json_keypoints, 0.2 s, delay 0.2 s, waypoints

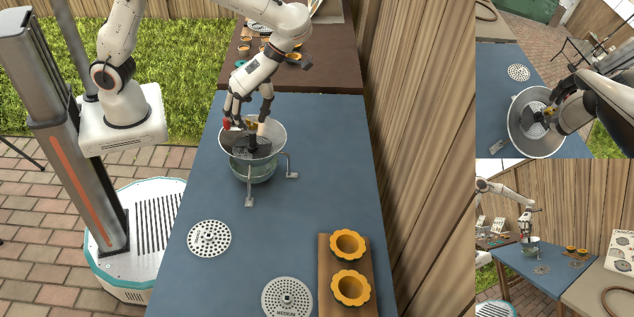R 442 -293 230, 0 0 -100, -99 -11 0, 41, tips 22 35 176, 34 96 178, 9 98 178, -14 57 90, -31 57 81. Base. Camera 242 -1134 923, 13 70 -70, 97 -23 -6
{"arm": {"points": [442.8, -292.9, 350.2, 472.4, -289.3, 230.1, 412.0, -296.0, 230.4], "thumb": [21.6, 35.2, 176.4], "index": [33.9, 96.3, 177.6], "middle": [9.1, 98.4, 178.1], "ring": [-13.8, 57.3, 90.3], "little": [-31.1, 56.6, 81.4]}, "base": [0.0, 0.0, 0.000]}

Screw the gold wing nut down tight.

{"arm": {"points": [443.2, -292.4, 360.3, 478.2, -288.2, 240.0, 406.3, -297.0, 240.6], "thumb": [21.6, 28.2, 176.4], "index": [33.9, 104.3, 177.6], "middle": [9.1, 104.4, 177.1], "ring": [-13.8, 57.3, 93.3], "little": [-30.1, 56.6, 83.4]}, "base": [-0.2, 0.1, 0.000]}
